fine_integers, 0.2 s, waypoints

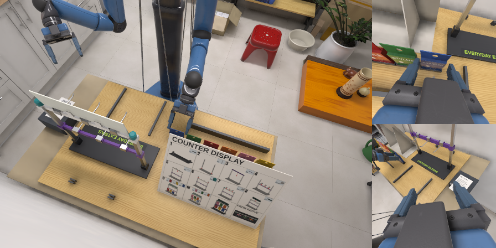R 416 -313 1112, 66 50 -56, 61 -79 0, 94. L 568 192 942, 77 -13 -62, -17 -99 0, 72. Base. Camera 985 257 1763, -48 -4 -88, -18 98 5
41611,-31307,111191,-24013,-8181,-12752,9400,56760,19208,94217,27546,-2374,13341,7186,0,0,0

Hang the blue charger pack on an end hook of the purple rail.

41640,-31336,111187,-24013,-8183,-12754,9400,57824,19063,93466,27544,-2378,13339,7186,-2,-10,-3
